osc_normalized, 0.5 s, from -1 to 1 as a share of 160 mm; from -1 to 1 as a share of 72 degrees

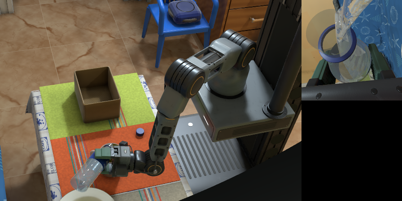R 588 182 593, 97 -22 7, 9 12 -99, 56. Camera 807 1125 1897, -26 -64 -72, -95 29 8

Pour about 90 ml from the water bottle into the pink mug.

[0.001, 0.001, 0.014, 0.011, -0.012, 0.000, -0.15]
